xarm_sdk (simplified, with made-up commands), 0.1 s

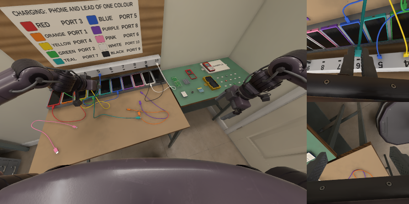R 410 -358 177, 3 25 -97, -99 12 0, 110. L 534 321 210, 61 -7 -79, 12 99 0, 11. Base. Head 0 55. Camera 126 0 641, 57 0 -82, 0 -100 0
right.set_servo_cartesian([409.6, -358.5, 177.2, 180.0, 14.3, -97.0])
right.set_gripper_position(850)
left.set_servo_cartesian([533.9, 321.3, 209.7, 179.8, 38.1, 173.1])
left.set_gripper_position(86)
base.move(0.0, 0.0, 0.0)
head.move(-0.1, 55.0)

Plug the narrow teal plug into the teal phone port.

right.set_servo_cartesian([409.8, -358.4, 177.3, 179.9, 14.3, -97.0])
left.set_servo_cartesian([535.0, 328.3, 146.9, 180.0, 35.0, 184.2])
left.set_gripper_position(0)
base.move(-0.1, -0.2, 0.0)
